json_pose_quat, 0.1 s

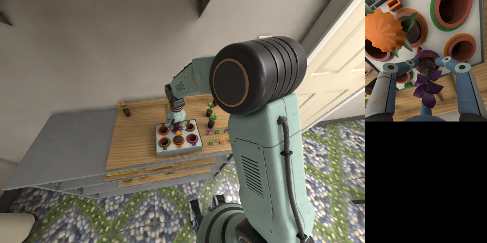R 455 164 93, -1 2 -100, 82 57 0, 38, tips 0 -26 147, 25 15 147, -22 13 146. Base. Camera 48 198 668, 60 -10 -79, -16 -99 0
{"arm": {"position": [0.455, 0.164, 0.093], "rotation": [0.010, -0.462, -0.887, -0.004], "gripper": 0.038, "thumb": [0.000, -0.026, 0.147], "index": [0.025, 0.015, 0.147], "middle": [-0.022, 0.013, 0.146]}, "base": [0.000, 0.000, 0.000]}

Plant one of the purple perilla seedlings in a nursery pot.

{"arm": {"position": [0.455, 0.164, 0.103], "rotation": [0.011, -0.461, -0.887, -0.003], "gripper": 0.062, "thumb": [0.000, -0.044, 0.146], "index": [0.039, 0.023, 0.146], "middle": [-0.037, 0.022, 0.146]}}
